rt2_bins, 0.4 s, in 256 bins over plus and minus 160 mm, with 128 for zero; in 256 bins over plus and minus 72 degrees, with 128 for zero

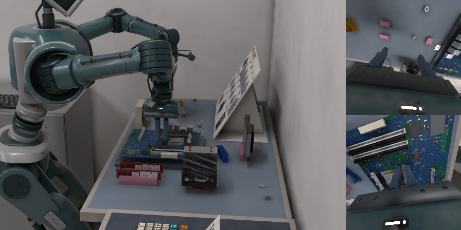R 372 -113 62, 0 0 -100, -95 32 0, 12. L 453 188 125, 1 1 -100, -29 -96 -1, 80. Base. Camera 101 -1721 708, 18 93 -33, 98 -19 0

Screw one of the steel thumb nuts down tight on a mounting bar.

0 128 128 128 129 128 43 237 128 128 128 128 128 128 70 128 128 128
